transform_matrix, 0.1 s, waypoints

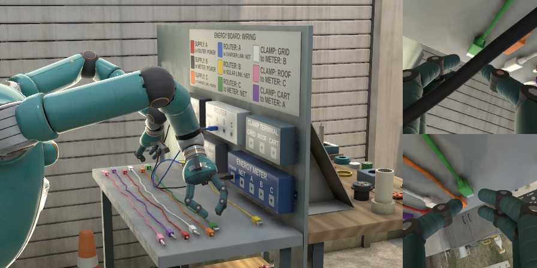R 530 -252 42, 1 -67 -74, 92 -28 27, 18, tips 0 -17 144, 12 18 145, -12 17 146. L 536 363 49, 3 67 -74, -93 -26 -27, 23, tips 0 21 145, 12 -19 147, -12 -20 147. Base. Camera 27 -1535 510, 34 92 -19, 94 -35 -1
right matrix: 0.394 0.919 0.012 0.530 0.684 -0.285 -0.672 -0.252 -0.614 0.273 -0.741 0.042; gripper: 0.018; thumb: 0.000 -0.017 0.144; index: 0.012 0.018 0.145; middle: -0.012 0.017 0.146
left matrix: 0.373 -0.927 0.028 0.536 -0.697 -0.260 0.669 0.363 -0.613 -0.269 -0.743 0.049; gripper: 0.023; thumb: 0.000 0.021 0.145; index: 0.012 -0.019 0.147; middle: -0.012 -0.020 0.147
base: 0.000 0.000 0.000

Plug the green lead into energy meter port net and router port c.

right matrix: 0.405 0.914 0.001 0.528 0.677 -0.300 -0.672 -0.260 -0.614 0.272 -0.741 0.032; gripper: 0.009; thumb: 0.000 -0.015 0.143; index: 0.012 0.015 0.144; middle: -0.012 0.014 0.145
left matrix: 0.374 -0.927 0.030 0.536 -0.697 -0.260 0.668 0.360 -0.611 -0.271 -0.744 0.033; thumb: 0.000 0.020 0.145
